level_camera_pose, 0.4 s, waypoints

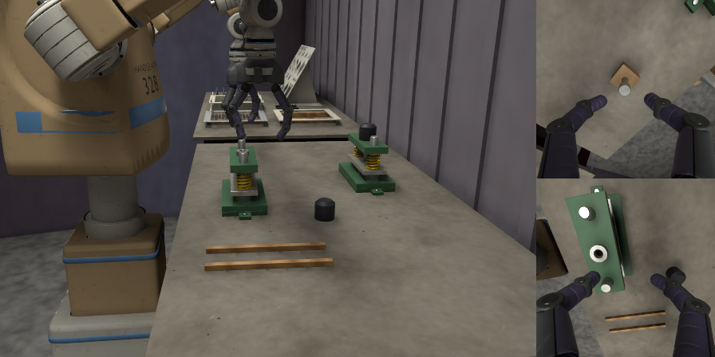R -15 205 971, 0 100 0, 99 0 -12, 63, tips 0 -40 146, 0 39 147. L -68 235 1275, 0 100 0, -69 0 -72, 46, tips 0 31 146, 0 -31 146. Base. Camera 360, 0 30 95, 100 0 0
R496551493500600500599500488063t500500500i500500500 L483559569500600500431500428046t500500500i500500500 B500500500

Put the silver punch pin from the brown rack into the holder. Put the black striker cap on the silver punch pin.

R519555478500600500585501447062 Li500499500
